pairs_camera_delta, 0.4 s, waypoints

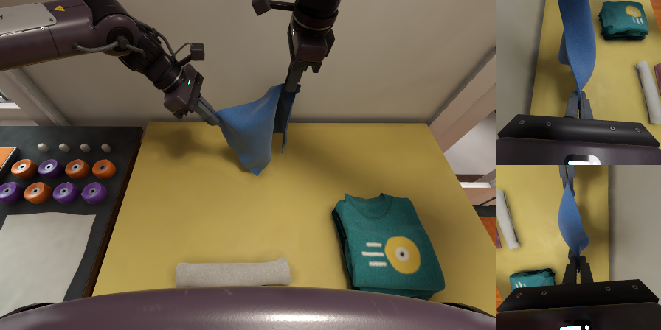R 91 -173 499, -11 49 86, 0 -87 49, 6. L -83 -115 579, 56 48 67, -8 84 -54, 3. Base. Head 0 56. Camera 1416, 0 -55 -83

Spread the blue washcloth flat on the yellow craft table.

R: position x=-10 y=+9 z=+20 rotation rx=-0.9 ry=+0.1 rz=+0.0 grip=+1 | L: position x=-30 y=-22 z=-21 rotation rx=+1.4 ry=-13.5 rz=+5.9 grip=-3 | base forward=+0 left=+0 turn_left=+0.0
